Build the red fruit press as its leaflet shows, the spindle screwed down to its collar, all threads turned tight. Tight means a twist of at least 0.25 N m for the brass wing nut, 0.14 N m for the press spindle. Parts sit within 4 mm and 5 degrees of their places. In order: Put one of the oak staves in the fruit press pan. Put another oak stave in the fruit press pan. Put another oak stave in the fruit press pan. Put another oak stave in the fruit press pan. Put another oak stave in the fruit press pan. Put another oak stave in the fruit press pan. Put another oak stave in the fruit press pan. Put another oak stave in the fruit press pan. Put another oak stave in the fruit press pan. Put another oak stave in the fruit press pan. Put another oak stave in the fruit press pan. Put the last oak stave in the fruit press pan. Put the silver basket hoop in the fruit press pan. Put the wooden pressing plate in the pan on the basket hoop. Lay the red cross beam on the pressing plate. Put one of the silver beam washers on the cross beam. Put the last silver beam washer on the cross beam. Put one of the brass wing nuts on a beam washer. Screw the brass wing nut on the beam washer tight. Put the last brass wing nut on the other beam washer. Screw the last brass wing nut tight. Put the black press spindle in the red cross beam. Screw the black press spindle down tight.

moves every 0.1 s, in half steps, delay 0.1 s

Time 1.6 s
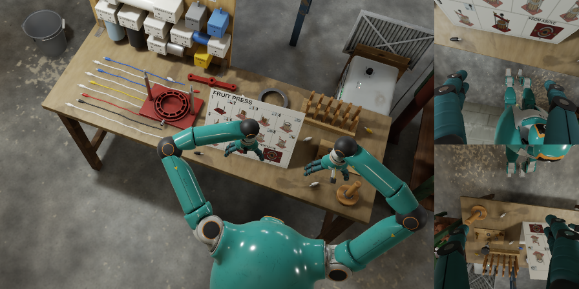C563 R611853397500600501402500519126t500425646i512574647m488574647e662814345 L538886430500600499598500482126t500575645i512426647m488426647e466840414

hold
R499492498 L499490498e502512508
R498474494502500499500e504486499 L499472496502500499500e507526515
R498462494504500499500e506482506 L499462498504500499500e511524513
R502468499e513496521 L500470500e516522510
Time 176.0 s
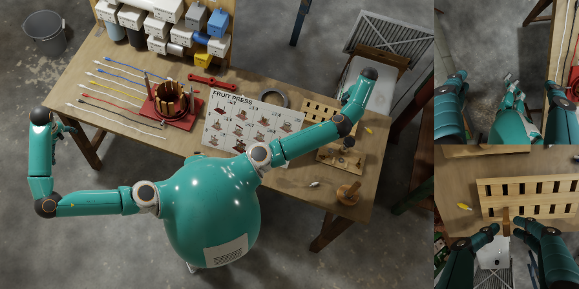C563 R668907504500600500407500537022t500480646i512519647m488519647e626844442 L360864428500600501549499587126t500575645i512426647m488426647e367838361

Rt500505500i500495500m500495500
Rt500506500i500494500m500494500
Rt500506500m500494500
Rt500506500i500494500m500494500
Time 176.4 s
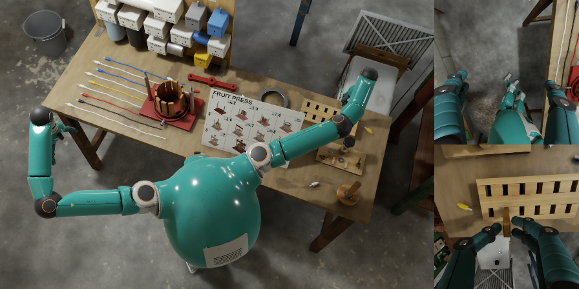C563 R668907504500600500407500537012t500485646i512514647m488514647e627844442 L360864428500600501549499587126t500575645i512426647m488426647e367838361

Rt500506500i500494500m500494500
Rt500501499i500494499m500498499
Rt500511495i500491496m500491496
Rt500522488i500484492m500483491
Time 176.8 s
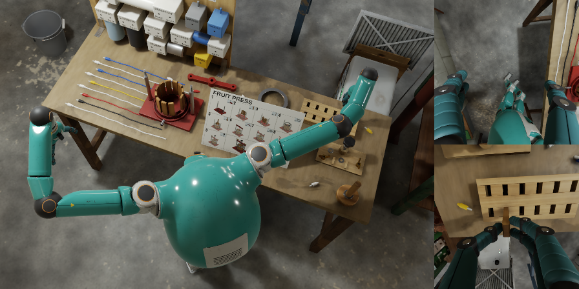C563 R668907504500600500407500537009t500486647i512512648m488512648e627844442 L360864427500600501549499587126t500575645i512426647m488426647e367838361

Rt500531482i500479488m500477488
Rt500529483i500479489
hold
hold
R500478500
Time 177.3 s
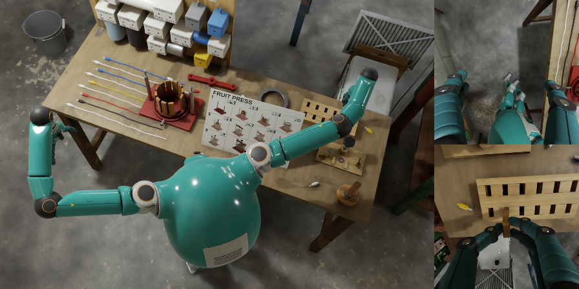C563 R668907504500600500407500537006t500488645i512511646m488511646e627844442 L360864428500600501549499587126t500575645i512426647m488426647e367838361

R498454502500498500500
R490440500500488500500
R476436499500472500500
R443442499500452500500e510502471
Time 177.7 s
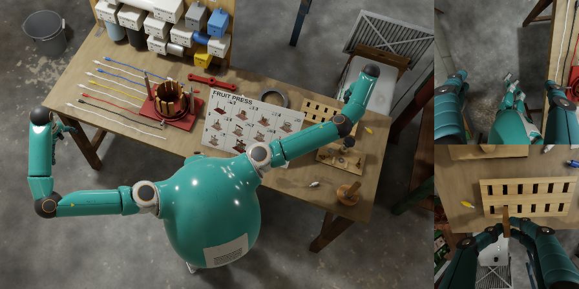C563 R667899504500600501406500534006t500488645i512511646m488511646e627844442 L360864428500600501549499587126t500575645i512426647m488426647e367838361

R415448498498436500500e511506461
R401456497500428498500e511504465
R396462499500426500500e506502477
R395468504498428502500e501502494
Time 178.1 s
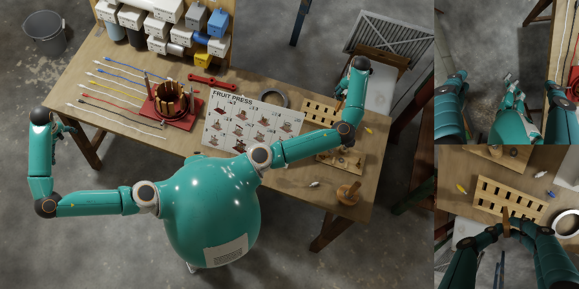C563 R648887504501600501401501483006t500488645i512511646m488511646e629844433 L360864428500600501549499587126t500575645i512426647m488426647e367838361

R395468508500428502500e499498506
R394472512500428502500e495496515
R393472514498426502500e493494527
R395472519498426502500e489492537
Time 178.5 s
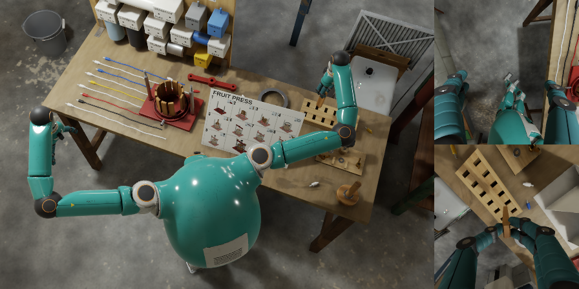C563 R625880506501600500425501434006t500488645i512511646m488511646e628844436 L360864428500600501549500587126t500575645i512426647m488426647e367838361

R396472521500428502500
R398476523500428500500
R397474525500430500500
R397478525498430502500
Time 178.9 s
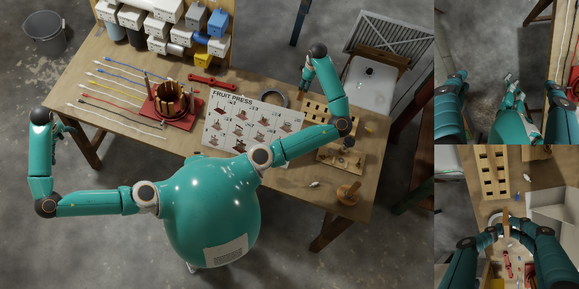C563 R602874511501600501472501404006t500488645i512511646m488511646e624840446 L360864428500600501549500587126t500575645i512426647m488426647e367838361

R397480525500428502500
R397480527500428502500
R397482529500428500500
R395482529500428500500e448476561
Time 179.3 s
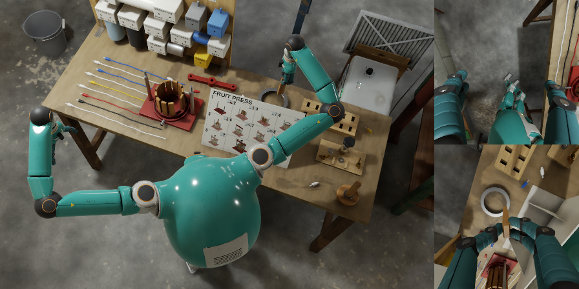C563 R579869517500600500526500403006t500488645i512511646m488511646e615836460 L360864427500600501549500587126t500575645i512426647m488426647e367838361

R397484527500428502500e444476559
R397484527500428502500e438476557
R395486527500428502500
R395486527500428500500
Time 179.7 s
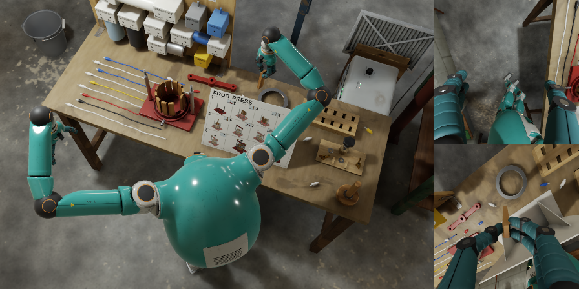C563 R556865523500600500573500431006t500488645i512511646m488511646e601831473 L360863427500600501549499587126t500575645i512426647m488426647e367837360

R394488524500428500500
R394488523500428502500
R395486519502428502500
R393486514502428500500
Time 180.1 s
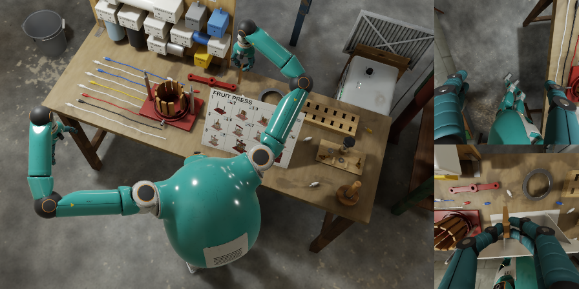C563 R535863528500600499596500473006t500488645i512511646m488511646e588830482 L360864428500600501549500587126t500575645i512426647m488426647e367837361

R392484512500428500500e406480525
R391484508500428502500e403474516
R392480500502428502500e404478510
R394480490500426500500e402478502
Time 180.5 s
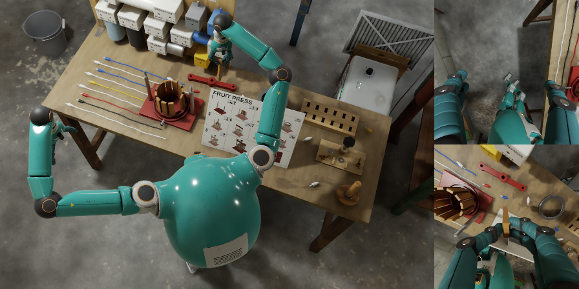C563 R509859530500600499594500534006t500488645i512511646m488511646e561825488 L360864428500600500549500587126t500575645i512426647m488426647e367838361

R396474478500426500500e408476491
R401478465502428500500
R407484454500428500500e432488485
R416498441500428502500e450484484
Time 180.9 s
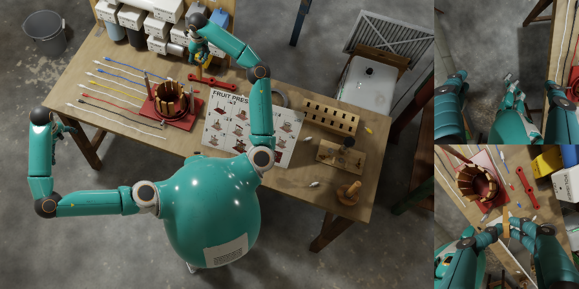C563 R486854524501600500562500579006t500488645i512511646m488511646e542821486 L360864428500600500549500587126t500575645i512426647m488426647e367838361

R427520435500428502500
R444552440500428500500
R461578450500428502500
R477594463498428502500
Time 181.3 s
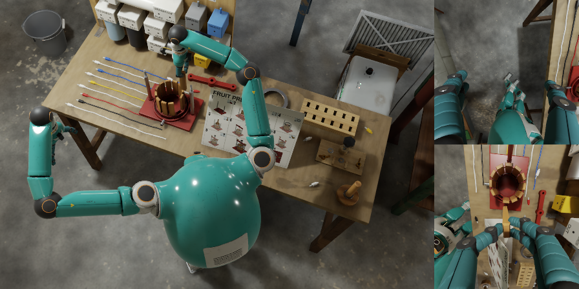C563 R471862511501600501511499599006t500488645i512511646m488511646e538824487 L360864427500600501549500587126t500575645i512426647m488426647e367837360

R487600473498428502500
R491602482498430502500e512546523
R496602489500432502500
R499586496500446500500
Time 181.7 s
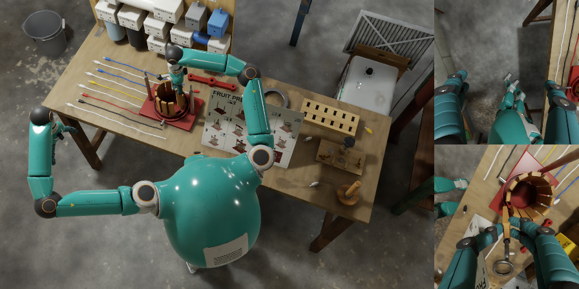C563 R468884506500600500458500591006t500488645i512511646m488511646e541834492 L360864428500600501549499587126t500575645i512426647m488426647e367837361

R500564498500464500500
R500534500500482500500
hold
hold
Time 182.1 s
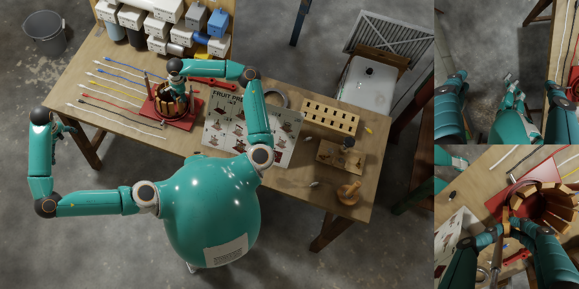C563 R468895506501600501438500578006t500488645i512511646m488511646e541839494 L360864428500600501549499587126t500575645i512426647m488426647e367837360

hold
R495504507501500504500
R490510512503500507500
R491512515503502505500
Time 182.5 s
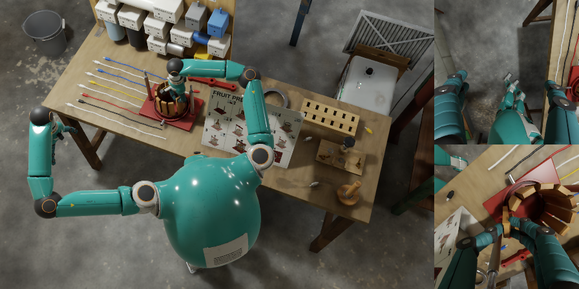C563 R467896507498600502438497579006t500488645i512511646m488511646e541840494 L360864428500600501549499587126t500575645i512426647m488426647e367837360

R492510511501502504500
R495512505
R500514502
R500514500
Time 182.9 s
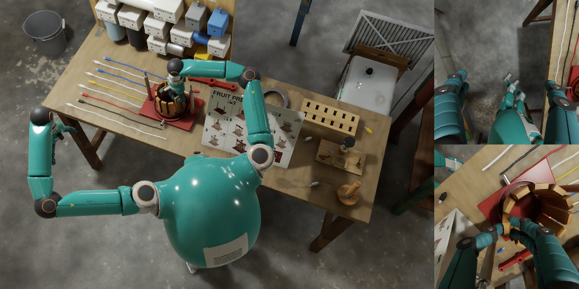C563 R466899509496600502439496579006t500488645i512511646m488511646e541842494 L360864428500600501549499587126t500575645i512426647m488426647e367837361

R500514500
R500518498
R500524498
R500526500i500478489
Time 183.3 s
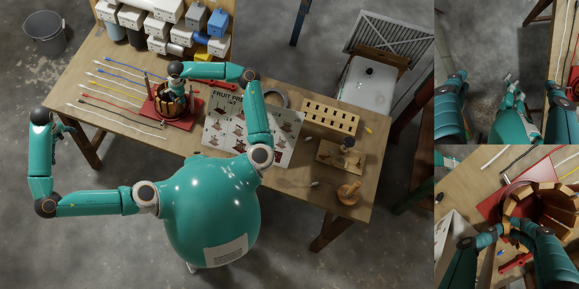C563 R466903509496600502439496579006t500488645i512511646m488511646e541844495 L360864428500600501549499587126t500575645i512426647m488426647e367837361

R500522500
R500512500
hold
hold
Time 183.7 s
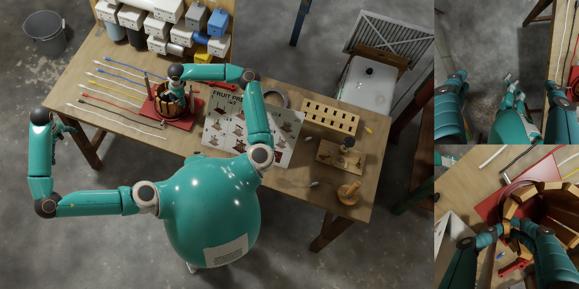C563 R466906508496600503439496579006t500488645i512511646m488511646e541845495 L360864427500600501549499587126t500575645i512426647m488426647e367837360

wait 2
Rt500514493i500488495m500488495
Rt500500501i500499500m500499500
Rt500499500i500501500m500501500
Rt500498500i500503500m500503500
Rt500497499i500504500m500504500
R500500500t500494500i500507500m500507500
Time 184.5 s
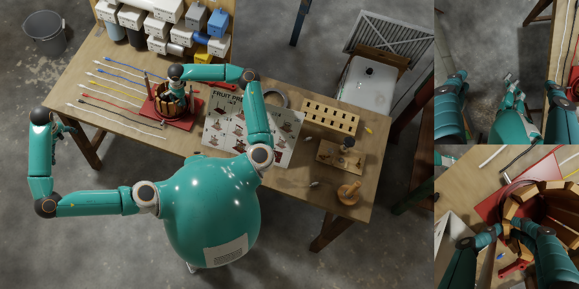C563 R466907509496600502439496579010t500486646i512513647m488513647e541846495 L360864428500600501549500587126t500575645i512426647m488426647e367838361

Rt500494500
Rt500497500i500504500m500504500
Rt500499500
hold
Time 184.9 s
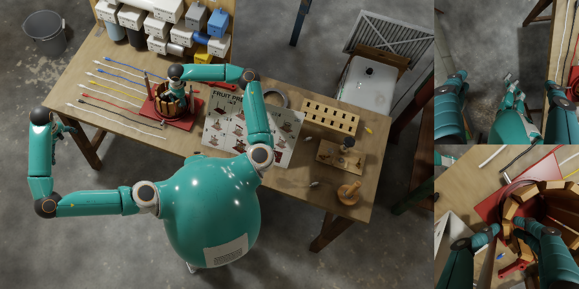C563 R466907509496600502439496579022t500480645i512519647m488519647e541846495 L360864427500600501549499587126t500575645i512426647m488426647e367837360

R500492500
R500480500
R500472500
R500472500
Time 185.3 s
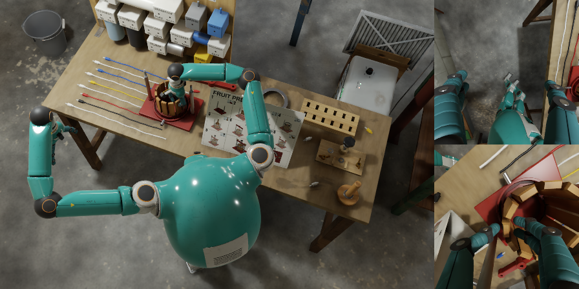C563 R466905509496600502439496579022t500480645i512519647m488519647e541845495 L360864428500600501549499587126t500575645i512426647m488426647e367837360

R500478502
hold
R500498500
hold
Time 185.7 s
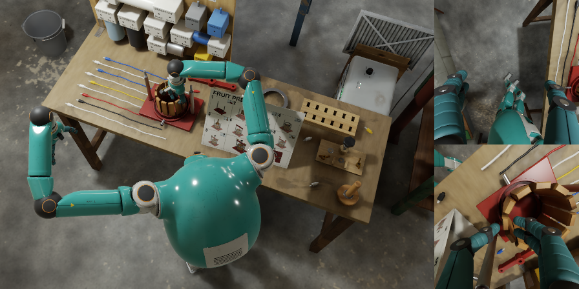C563 R466900509496600502439496579022t500480645i512519647m488519647e541843495 L360864427500600501549499587126t500575645i512426647m488426647e367837360

hold
Re499482496
Re498464489
R500502498e495454485
Re494450480
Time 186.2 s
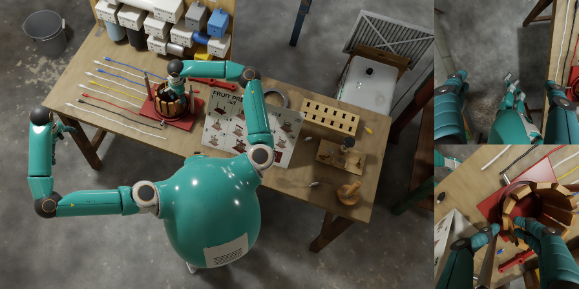C563 R466900509496600502439496579022t500480645i512519647m488519647e541836493 L360864428500600501549499587126t500575645i512426647m488426647e367838361

R502502500e491458482
Re490458480
Re484458479
R500500500e484458477
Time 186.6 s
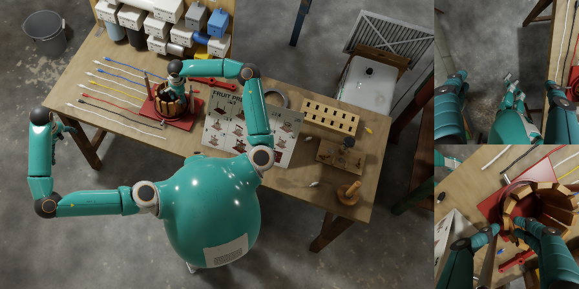C563 R466900509496600502439496579022t500480645i512519647m488519647e539829489 L360864427500600501549499587126t500575645i512426647m488426647e367837360

Re488476486
hold
hold
hold
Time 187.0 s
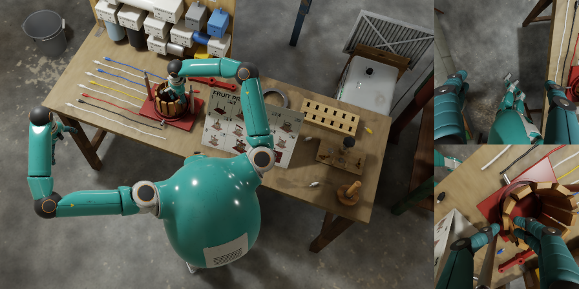C563 R466900509496600503438495579022t500480645i512519647m488519647e537823486 L360863427500600501549499587126t500575645i512426647m488426647e367837360

hold
R502478500500506498500t500497500i500503500m500503500
R504454501498514498500t500492500i500508500m500508500
R508426501496522497500
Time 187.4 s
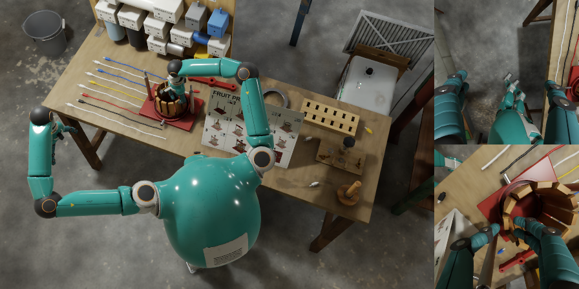C563 R466897509497600502441496581025t500479645i512520647m488520647e537821485 L360864428500600501549499587126t500575645i512426647m488426647e367837361

R514408503494528497500
R526398505494530497500e510460478
R539404507495532495500e521462475
R559420513495532495500e536468480
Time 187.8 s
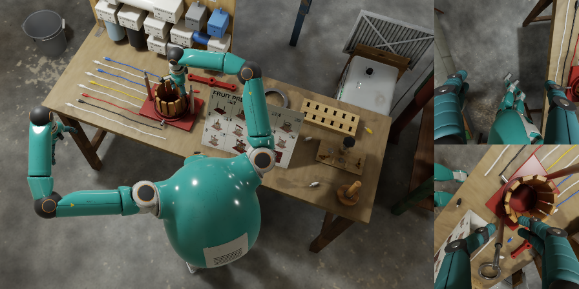C563 R469880509498600499457500590038t500472645i512527647m488527647e539816482 L360864427500600501549499587126t500575645i512426647m488426647e367837360

R578444517494532497500e552480492
R594458522494532497500e571484491
R602480521494532497500e576494494
R603494524494532497500e576500494
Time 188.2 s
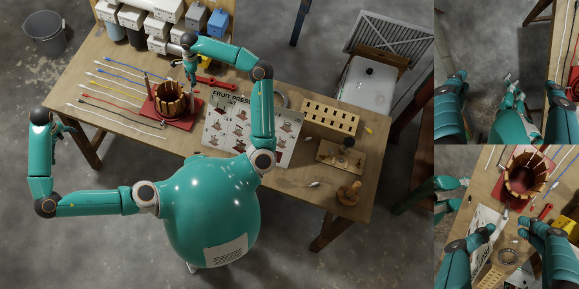C563 R486866512500600495480504598038t500472645i512527647m488527647e551810479 L360864428500600501549499587126t500575645i512426647m488426647e367837360

R603504526494530499500e576506494
R603508526494530499500e575510492
R603514526494532499500e571514491
R600518529494532499500e564520494
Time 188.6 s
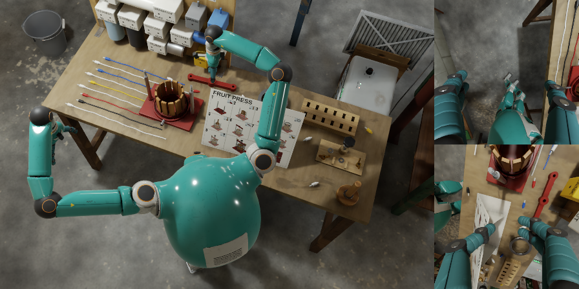C563 R512866519499600490507510599038t500472645i512527647m488527647e572812477 L360864428500600501549499587126t500575645i512426647m488426647e367838361

R598520531494530499500e560522493
R598530533494530501500e554524494
R596538532494528501500
R590548531496518499500
